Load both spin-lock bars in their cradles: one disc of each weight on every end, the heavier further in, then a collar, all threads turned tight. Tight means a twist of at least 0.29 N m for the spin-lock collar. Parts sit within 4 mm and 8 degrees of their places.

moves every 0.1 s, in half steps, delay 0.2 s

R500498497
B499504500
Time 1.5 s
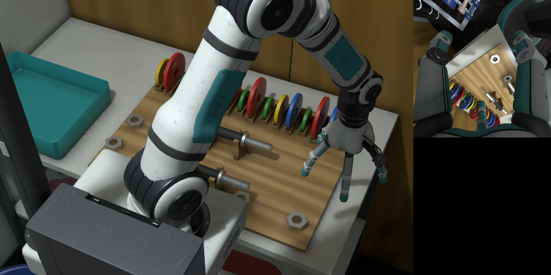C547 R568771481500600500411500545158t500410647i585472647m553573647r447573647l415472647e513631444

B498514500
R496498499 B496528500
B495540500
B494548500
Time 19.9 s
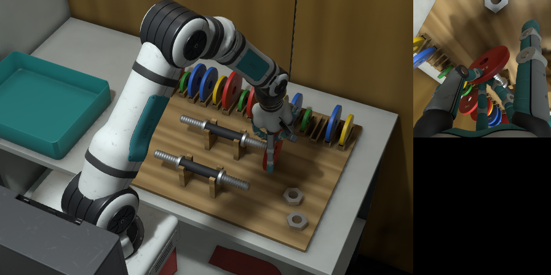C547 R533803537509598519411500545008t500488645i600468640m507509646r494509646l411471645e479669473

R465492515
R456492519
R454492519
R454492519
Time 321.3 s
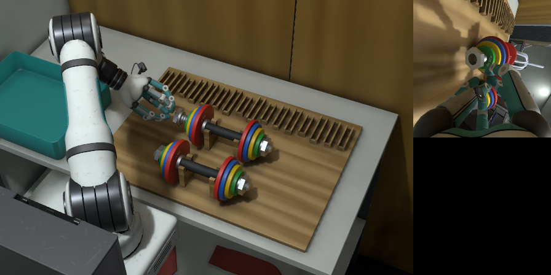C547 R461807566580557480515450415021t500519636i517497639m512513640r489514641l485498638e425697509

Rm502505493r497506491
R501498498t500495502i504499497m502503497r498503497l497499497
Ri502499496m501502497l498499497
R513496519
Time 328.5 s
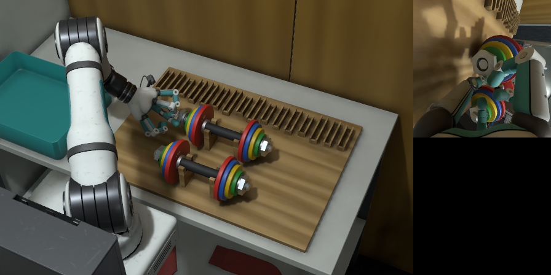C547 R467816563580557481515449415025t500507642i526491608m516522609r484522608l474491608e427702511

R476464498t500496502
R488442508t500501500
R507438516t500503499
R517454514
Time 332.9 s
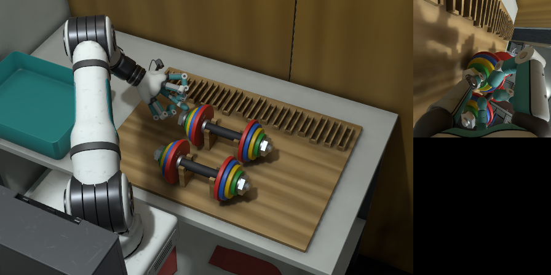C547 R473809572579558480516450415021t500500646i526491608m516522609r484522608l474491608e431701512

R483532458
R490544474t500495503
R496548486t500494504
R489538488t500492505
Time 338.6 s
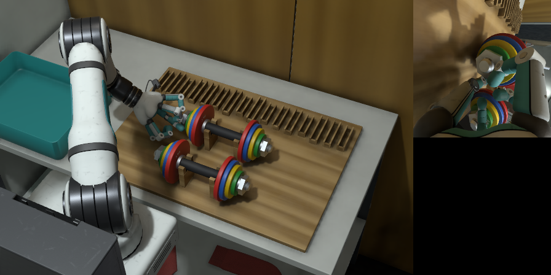C547 R470819561580557480515450415026t500509641i526491608m516522609r484522608l474491608e429703512

R473438489t500499500
R492420501t500502499
R513428513
R518456510
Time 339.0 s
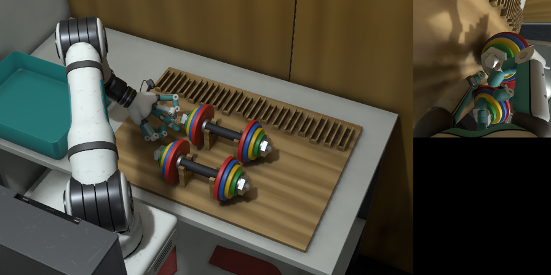C547 R466819561579557480515450415022t500498648i526491608m516522609r484522608l474491608e426701511

R514484499
R508496494
hold
hold
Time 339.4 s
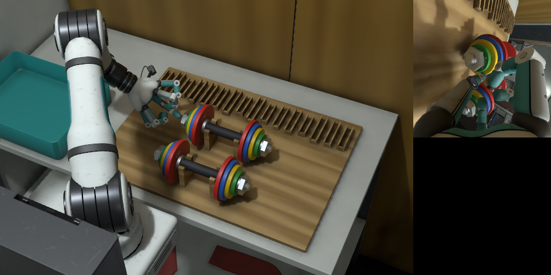C547 R468807563579558480515450415020t500500647i526491608m516522609r484522608l474491608e429695508

hold
R501498498507500498500
R501498498514502496500
R500498497528506491500
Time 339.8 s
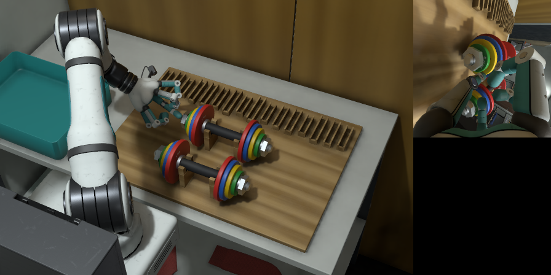C547 R468807563579557481515450414021t500500647i526491608m516522609r484522608l474491608e429694508

R501500496539510488500
R501498496545512485500
R501498498548512485500
R501500498551512485500
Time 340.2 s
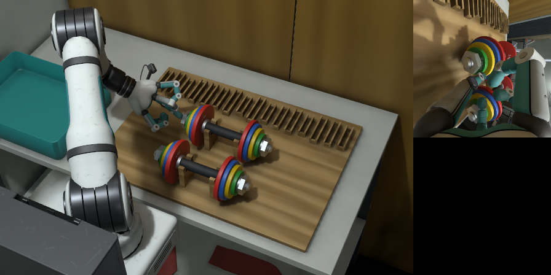C547 R469807563583555489507470405021t500500647i526491608m516522609r484522608l474491608e428693507

R503500497551512485500
R503500497547510484500
R501500498543510486500
R503502497537508489500
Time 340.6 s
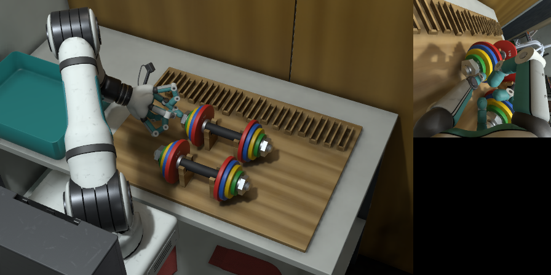C547 R469807563588548499497503400021t500500647i526491608m516522609r484522608l474491608e425693507

R503506497530506491500
R503510497518504494500
R504514498
R504516495
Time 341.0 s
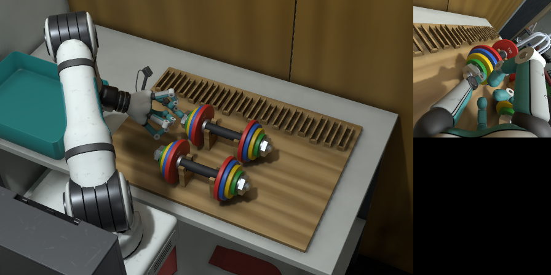C547 R469808563592539506493531405021t500500647i526491608m516522609r484522608l474491608e423696508

R502514494
R502520494
R504522495
R504522498
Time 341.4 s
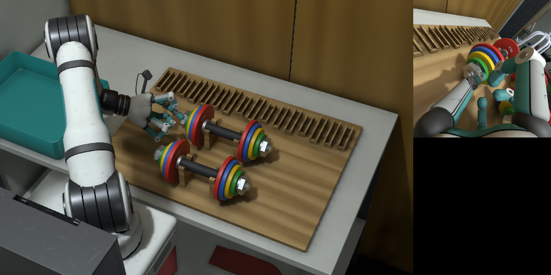C547 R469810563593537506493534406021t500500647i526491608m516522609r484522608l474491608e423699509

R506522499
hold
hold
R506514499t500498501
R501508498
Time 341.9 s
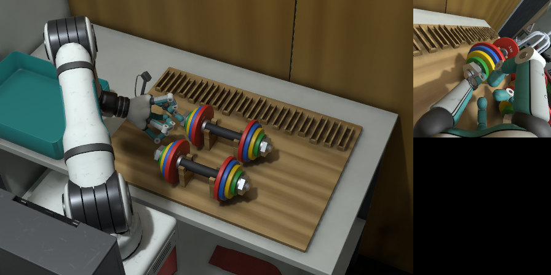C547 R469811562593536506493534406021t500501646i526491608m516522609r484522608l474491608e422700510

R497500497
R490492497
R477484497
R471480494
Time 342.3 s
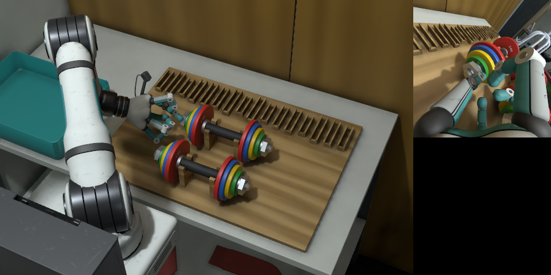C547 R469811562593537506493534406021t500500647i526491608m516522609r484522608l474491608e422699509

R478480495507504501500
R488482498514506501500
R493480502520508504500t500501500
R493478502523510503500
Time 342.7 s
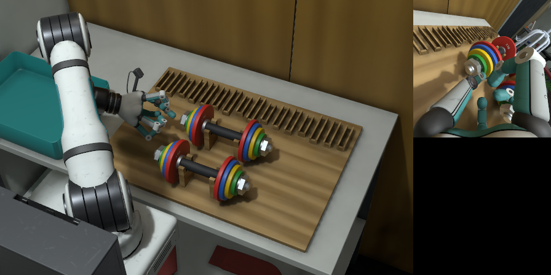C547 R463807562593537506491537407021t500499647i526491608m516522609r484522608l474491608e420696507

R494480501522510502500
R498482499517510504500
R511474486508514519500
R528462471501520537500
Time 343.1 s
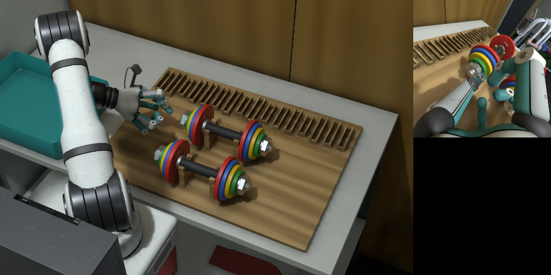C547 R462803563592538505484550415021t500500647i526491608m516522609r484522608l474491608e419694506

R543452460500526554500
R549446452504528562500
R552442449511528566500
R553442448519528565500
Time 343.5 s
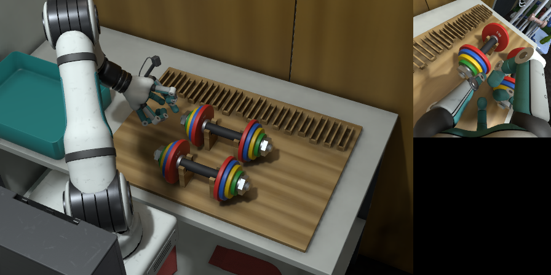C547 R468796556576565493456543421021t500500647i526491608m516522609r484522608l474491608e428680498

R553442448529528560500
R554442443537528553500
R554440440544528544500
R554442440548528536500
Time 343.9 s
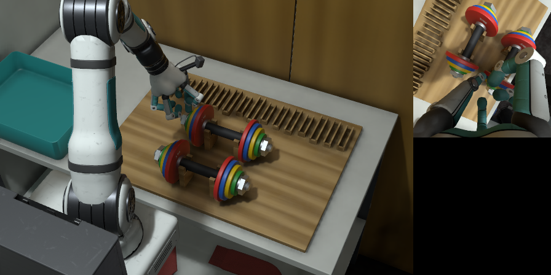C547 R478784545537593496425528440021t500500647i526491608m516522609r484522608l474491608e444660475

R546450447544524525500
R537460458537520515500
R524474473523514506500
R514486483512508502500
